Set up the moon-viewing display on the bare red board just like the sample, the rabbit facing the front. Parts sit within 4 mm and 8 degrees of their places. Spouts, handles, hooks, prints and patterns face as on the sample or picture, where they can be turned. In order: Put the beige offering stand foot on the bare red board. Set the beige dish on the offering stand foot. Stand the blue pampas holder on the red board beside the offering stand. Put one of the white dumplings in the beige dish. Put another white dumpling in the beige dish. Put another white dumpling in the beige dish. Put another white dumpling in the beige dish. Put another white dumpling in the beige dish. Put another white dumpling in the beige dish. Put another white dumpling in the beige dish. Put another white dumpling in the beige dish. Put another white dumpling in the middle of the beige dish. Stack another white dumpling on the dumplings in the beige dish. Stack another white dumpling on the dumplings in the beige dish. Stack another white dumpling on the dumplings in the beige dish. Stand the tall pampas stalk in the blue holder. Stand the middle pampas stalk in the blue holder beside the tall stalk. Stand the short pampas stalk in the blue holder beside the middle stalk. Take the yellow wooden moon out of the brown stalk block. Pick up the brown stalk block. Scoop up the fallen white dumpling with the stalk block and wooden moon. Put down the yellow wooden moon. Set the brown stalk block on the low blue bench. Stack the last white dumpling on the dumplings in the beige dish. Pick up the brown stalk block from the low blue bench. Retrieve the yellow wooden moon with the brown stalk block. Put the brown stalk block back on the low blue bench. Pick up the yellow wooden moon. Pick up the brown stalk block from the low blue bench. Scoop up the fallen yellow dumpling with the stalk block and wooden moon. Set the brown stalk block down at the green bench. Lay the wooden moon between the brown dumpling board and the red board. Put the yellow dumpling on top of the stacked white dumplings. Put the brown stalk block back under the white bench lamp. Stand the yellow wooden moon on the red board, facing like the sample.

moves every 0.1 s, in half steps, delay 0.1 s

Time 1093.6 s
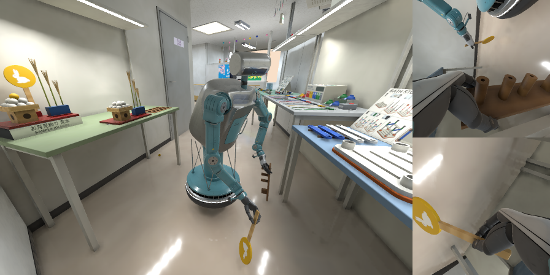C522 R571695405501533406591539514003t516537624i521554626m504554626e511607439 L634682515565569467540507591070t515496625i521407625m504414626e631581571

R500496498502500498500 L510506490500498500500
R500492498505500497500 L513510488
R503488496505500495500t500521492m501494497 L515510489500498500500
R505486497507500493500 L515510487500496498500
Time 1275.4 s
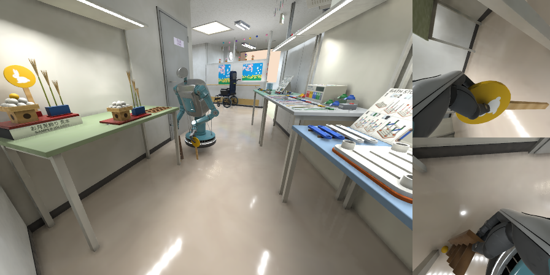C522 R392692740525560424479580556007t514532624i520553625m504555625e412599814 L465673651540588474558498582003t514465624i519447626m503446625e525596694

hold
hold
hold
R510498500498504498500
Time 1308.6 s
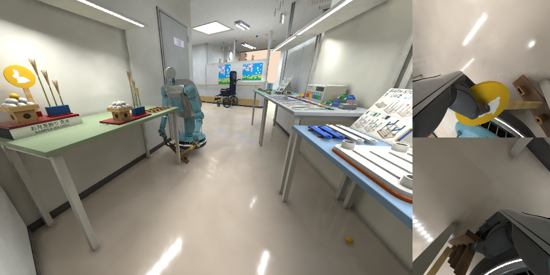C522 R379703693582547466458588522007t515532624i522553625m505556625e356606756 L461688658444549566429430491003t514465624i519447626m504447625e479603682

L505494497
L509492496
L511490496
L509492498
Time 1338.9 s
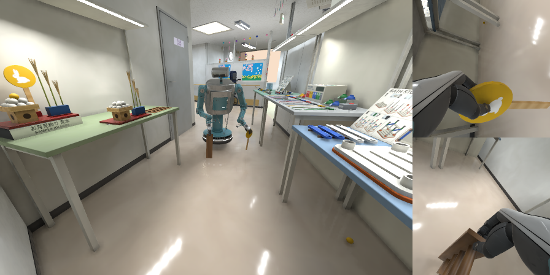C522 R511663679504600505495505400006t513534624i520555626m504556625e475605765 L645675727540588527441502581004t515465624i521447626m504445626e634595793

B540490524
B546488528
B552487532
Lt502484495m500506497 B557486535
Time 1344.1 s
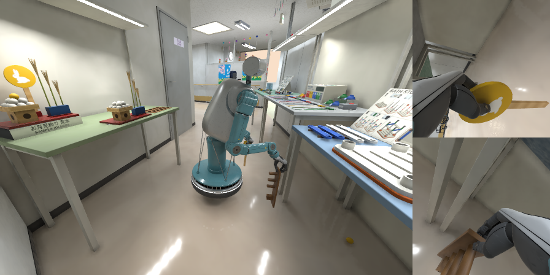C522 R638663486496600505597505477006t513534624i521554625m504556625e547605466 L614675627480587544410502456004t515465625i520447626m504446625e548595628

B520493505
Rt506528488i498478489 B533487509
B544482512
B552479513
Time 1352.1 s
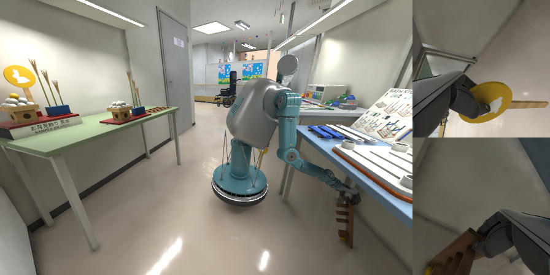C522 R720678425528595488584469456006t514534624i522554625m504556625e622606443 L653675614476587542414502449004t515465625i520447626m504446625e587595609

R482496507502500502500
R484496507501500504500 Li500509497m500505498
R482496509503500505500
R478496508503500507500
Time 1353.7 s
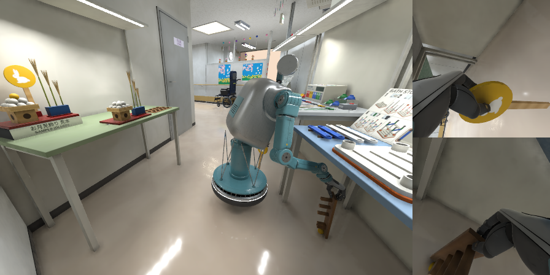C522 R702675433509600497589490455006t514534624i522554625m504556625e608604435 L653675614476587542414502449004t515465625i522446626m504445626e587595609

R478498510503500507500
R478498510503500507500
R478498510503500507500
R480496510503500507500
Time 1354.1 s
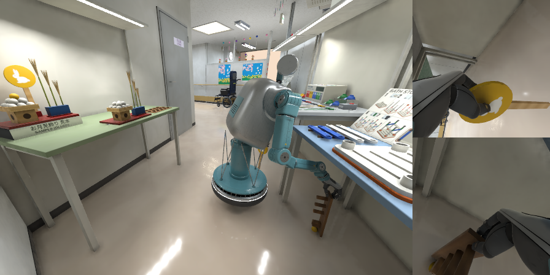C522 R697675435504600499589496455006t514533624i522553625m504555625e606603435 L653675614476587542414502449004t515465625i522446626m504445626e587595609

R478498510503500507500
R480496510503500505500
R478498508503500505500
R480498508503500505500
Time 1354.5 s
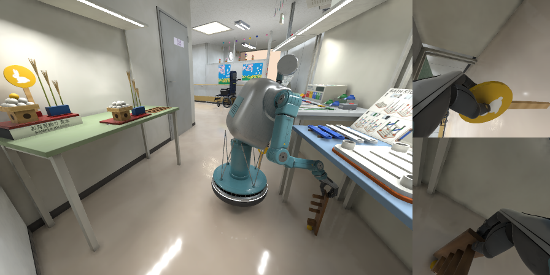C522 R693675437500600501589500455006t515533624i522553625m504555625e603602434 L653675614476587542414502449004t515465625i522446626m504445626e587595609

R487498505
R491498504
R493498503
R493498503
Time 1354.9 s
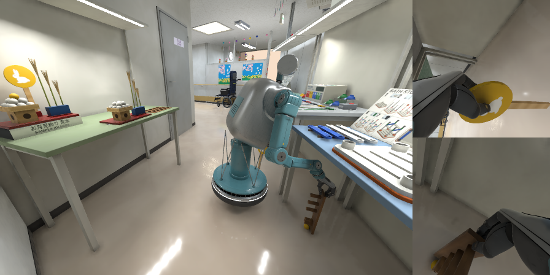C522 R690675438499600502589502455006t515533624i522553625m504555625e601602434 L653675614476587542414502449004t515465625i522446626m504445626e587595609

R493498503
hold
R498498502
hold
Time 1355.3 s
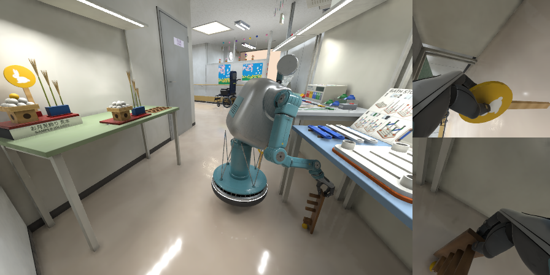C522 R688675439499600502589502455006t515533624i522553625m504555625e599602434 L653675614476587542414502449004t515465625i522446626m504445626e587595609

hold
hold
hold
R500498498500506500500 Li499510496m501506497
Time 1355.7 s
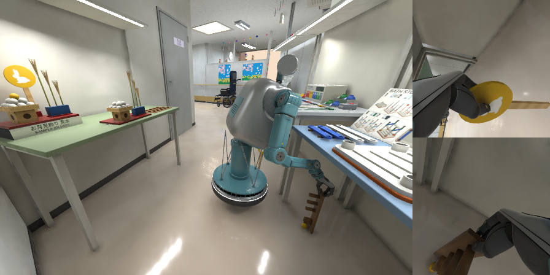C522 R688675439499600502589502455006t515533624i522553625m504555625e599602434 L653675614476587542414502449004t515465625i522446626m504445626e587595609

R498498498500512502500
R495500497500522502500
R493500495500530502500
R493500495499536504500e509508526
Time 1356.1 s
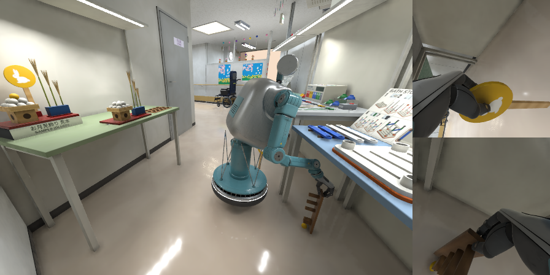C522 R688675438498600503583503445006t515533624i522553625m504555625e599603438 L653675614476587542414502449004t515465625i522447626m504445626e587595609

R493500495499538504500e517506507
R493500495497536504500e518504500
R493500495497532504500e518504500
R494498499499522504500e513502498
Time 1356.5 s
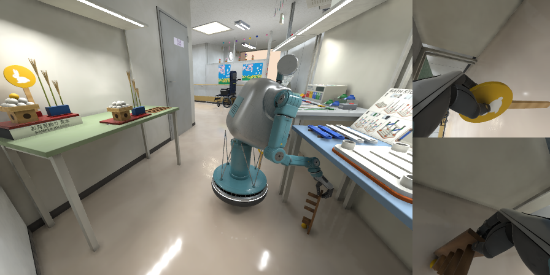C522 R686676437496600502566504425006t515533624i522553625m504555625e602604441 L653675614476587542414502449004t515465625i522447626m504445626e587595609

R494500501500514502500e507500495
R495498505
R495498505
hold
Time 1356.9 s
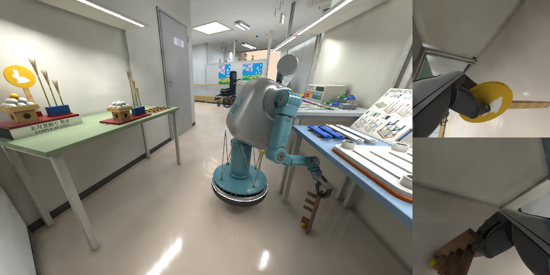C522 R685676437495600502558504419006t515533624i522553625m504555625e604604441 L653675614476587542414502449004t515465625i522447626m504445626e587595609

R497498504
hold
hold
hold
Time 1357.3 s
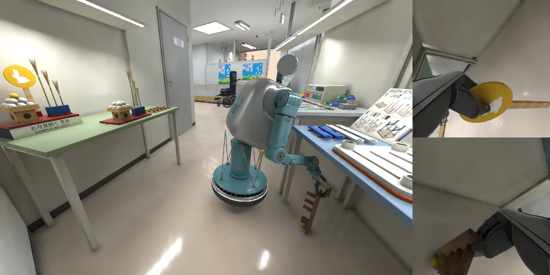C522 R684676438495600502559505419006t515533624i522553625m504555625e603604441 L653675614477587542414502449004t515465625i522447626m504445626e587595609

hold
B499501500
hold
B499501500
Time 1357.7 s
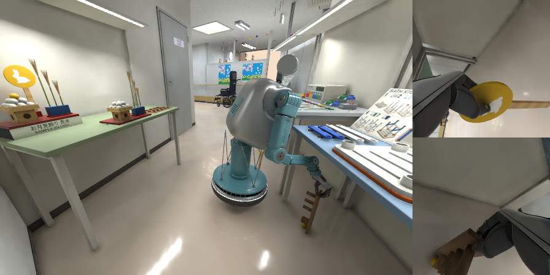C522 R684676438495600502559505419006t515533624i522553625m504555625e603604441 L653675614476587542414502449004t515465625i522447626m504445626e587595609

B499501500
B498502500
B498502500
B498503500
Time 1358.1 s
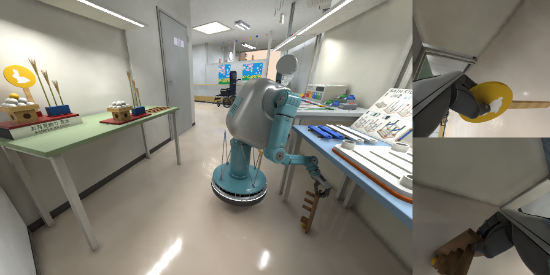C522 R683676439495600502559505419006t515533624i522553625m504555625e602604442 L652675615476587542414502449004t515465625i522447626m504445626e586595609

B498503500
B497504500
B497504500
B497504500
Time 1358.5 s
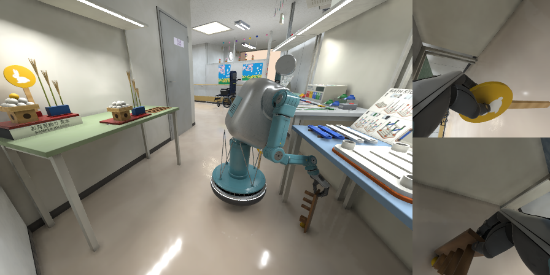C522 R682676440495600502559505419006t515533624i522553625m504555625e601604443 L651675616476587542414502449004t515465625i522447626m504445626e585595611

B497504500
B496505500
B496505500
B495506500
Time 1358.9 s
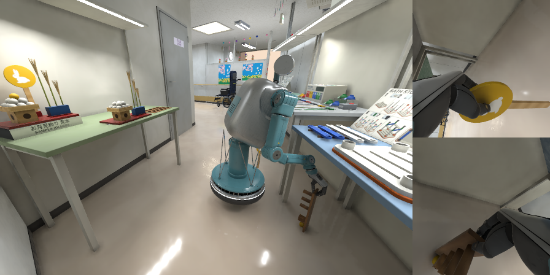C522 R681676442495600502559505419006t515533624i522553625m504555625e600604445 L649675618476587542414502449004t515465625i522447626m504445626e583595613

B495506500
R500498500 B495506500
B495506500
Lt502484494 B495507500
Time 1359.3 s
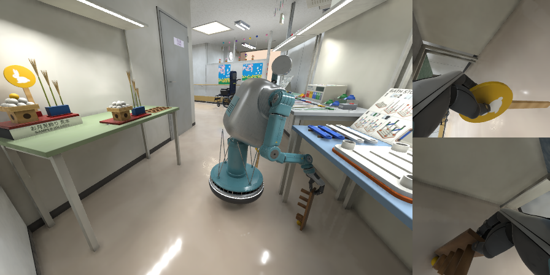C522 R678676445495600502559505419006t515533624i522553625m504555625e597604448 L647675620476587542414502449004t515465625i522447626m504445626e581595615

B494508500
B494508500
B494508500
B493508500
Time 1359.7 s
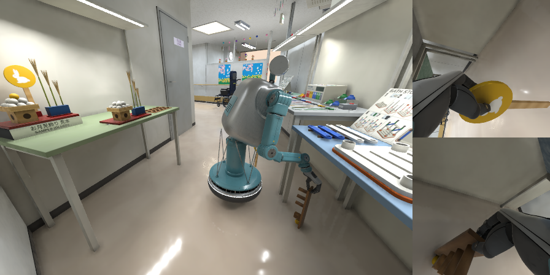C522 R676676448495600502559505419006t515533624i522553625m504555625e595604451 L644675624477587542414502449004t516465624i522447626m504445626e579595618

B493508500
B493509500
B493509500
B493509500
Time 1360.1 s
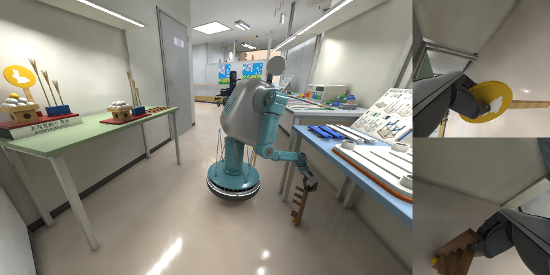C522 R673676452495600502559505419006t515533624i522553625m504555625e592604455 L641675628476587542414502449004t516465624i522447626m504445626e576595622

B492510500
B492510500
B492510500
B492510500
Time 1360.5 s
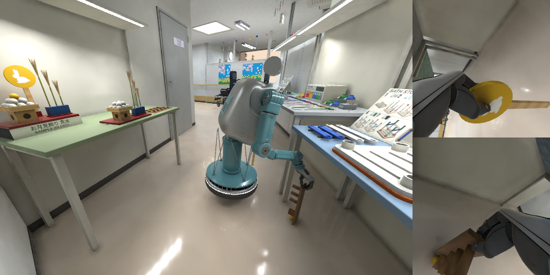C522 R669676456495600502559505419006t515533624i522553625m504555625e588604459 L638675632477587542414502449004t516465624i522447626m504445626e572595626

B491511500
B491511500
B491511500
B491511500
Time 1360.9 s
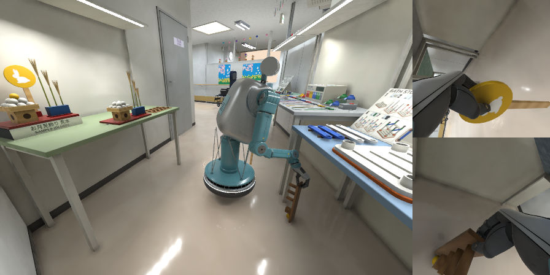C522 R665676461495600502559505419006t515533624i522553625m504555625e584604463 L634675636477587542414502449004t516465624i522447626m504445626e568595631

B491512500
B491512500
B491512500
B490512500
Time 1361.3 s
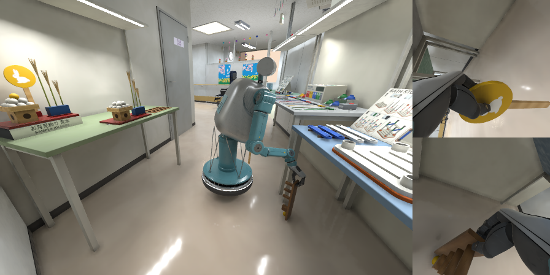C522 R661676466495600502559505419006t515533624i522553625m504555625e580604469 L630675641476587542414502449004t516465624i522447626m504445626e564595636

B490513500
Lt501485495m500507496 B490513500
B490513500
B490512500
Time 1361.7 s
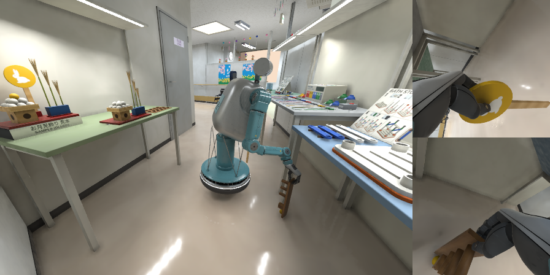C522 R656676471495600502559505419006t515533624i522553625m504555625e576604474 L625675647476587542414502449004t516465624i522447626m504446625e560595641

B490513500
B490513500
B489513500
B489513500
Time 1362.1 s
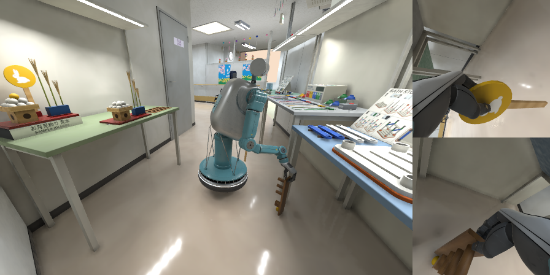C522 R652676477495600502559505419006t515533624i522553625m504555625e571604480 L620675653476587542414502449003t516465624i522447626m504446625e555595647

B489514500
B490514500
B490513500
B489513500
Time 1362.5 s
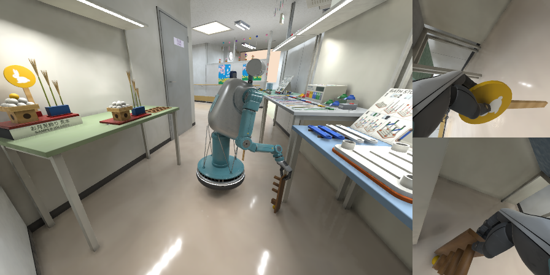C522 R647676483495600502559505419006t515533624i522553625m504555625e566604485 L616675658477587542414502449003t516465624i522447626m504446625e550595653

B489514500
B489514500
B489514500
B489514500
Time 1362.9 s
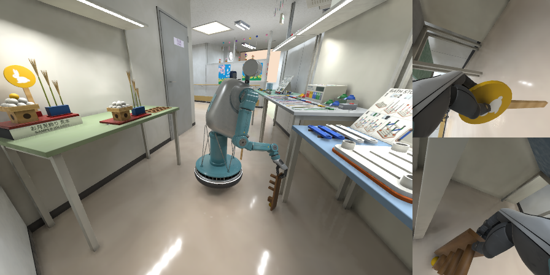C522 R642676489495600502559505419006t515533624i522553625m504555625e561604491 L611675664476587542414502449003t516465624i522447626m504446625e545595659

B489514500
B489513500
B489513500
B489514500
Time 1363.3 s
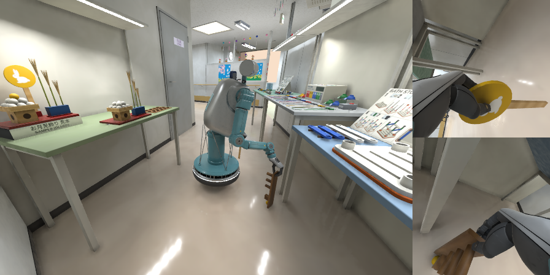C522 R637676494495600502559505419006t515533624i522553625m504555625e556604497 L606675670477587542414502449003t516465624i522447626m504446625e540595665

Lt500485495i498511496m501506498 B489514500
B489514500
B490513500
B490513500
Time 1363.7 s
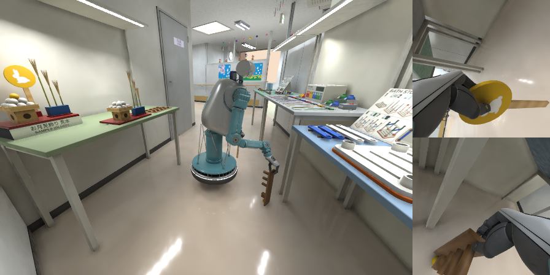C522 R632676500495600502559505419006t515533624i522553625m504555625e551604503 L601675676477587542414502449004t515465624i520446626m504446626e535595671

B489513500
B489514500
Rt504530487m501490494 B490514500
B490513500
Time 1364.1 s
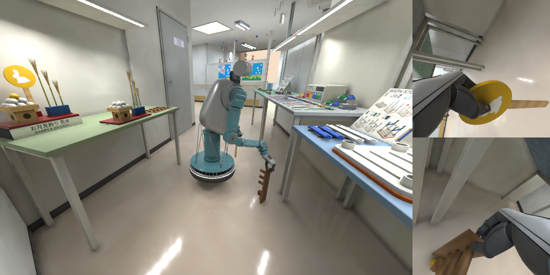C522 R627676506495600502559505419006t515532624i522552625m504554625e546604509 L596675682477587542414502449004t515465624i520447626m504446626e530595676

B489513500
B489513500
Rm500491495 B490513500
B491512500
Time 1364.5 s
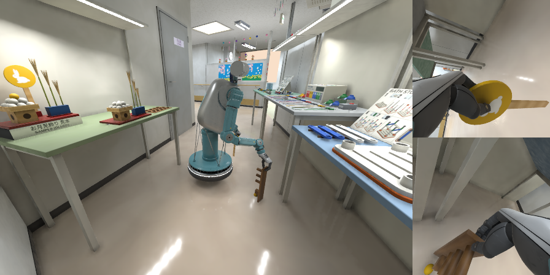C522 R622676512495600502559504419006t515532624i522552624m505554624e542604515 L591675688477587542414502449004t515465624i520447626m504446626e525595682

B490512500
B490512500
B490512500
Lt499485495 B491512500
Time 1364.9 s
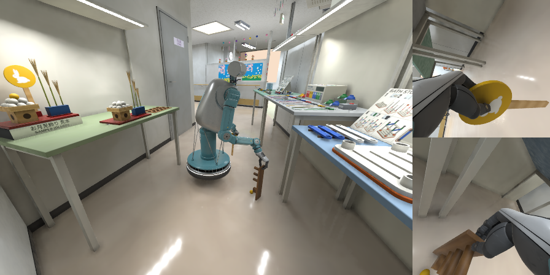C522 R618676517495600502559504419006t515532624i522552624m506554624e537604520 L586675693477587542414502449004t515465624i520447626m504446626e521595687

B491512500
B491512500
B491511500
B491511500
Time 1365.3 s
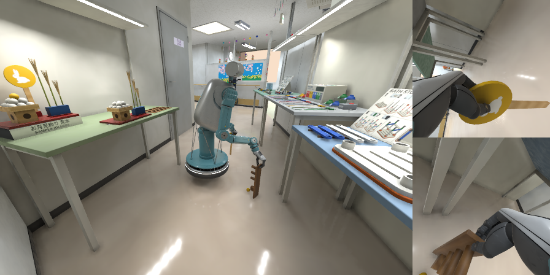C522 R614676522495600502559505419006t515532624i522552624m506554624e533604525 L582675698477587542414502449004t515465624i520447626m504446626e517595693

B491511500
B492511500
B492510500
B492510500
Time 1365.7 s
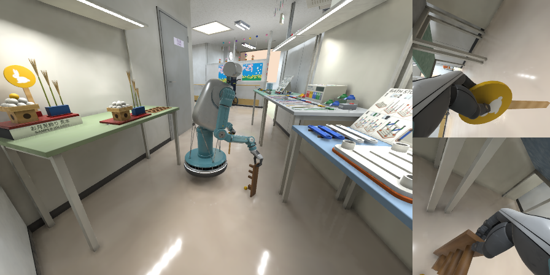C522 R610676527495600502559505419006t515532624i522552624m506554624e529604530 L578675703477587542414502449004t515465624i520447626m504446626e513595697

B492510500
B492510500
Rt505531487i498479489m499492496 B493509500
B493509500
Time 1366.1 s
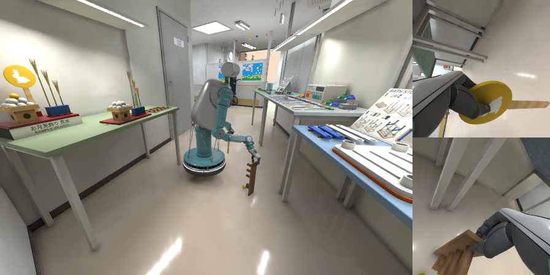C522 R606676531495600502559505419006t515532624i522552624m506554624e525604534 L575675707477587542414502449004t515465624i520447626m504446626e509595702

B493509500
B493508500
B494508500
B494508500
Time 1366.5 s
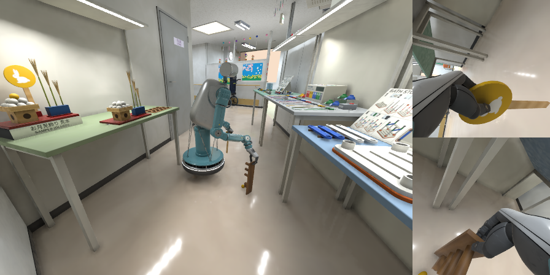C522 R603676535495600502559505419006t515532624i520553625m504554624e522604538 L572675711477587542414502449004t515465624i520447626m504446626e506595705

B494508500
B494507500
B495506500
B495506500
